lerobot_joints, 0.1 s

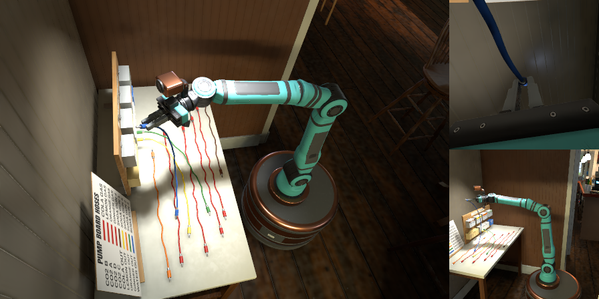R joints 5 2 83 75 31 -74, 869 34 511, 91 41 -6, -41 91 0, 13. Camera 908 648 1229, -28 -52 -81, -94 31 12
{"j1.pos": 5.5, "j2.pos": 1.7, "j3.pos": 83.0, "j4.pos": 74.6, "j5.pos": 31.0, "j6.pos": -74.0, "grip.pos": 12}

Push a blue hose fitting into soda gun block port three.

{"j1.pos": 9.2, "j2.pos": 0.0, "j3.pos": 88.4, "j4.pos": 64.4, "j5.pos": 32.3, "j6.pos": -66.9, "grip.pos": 0}
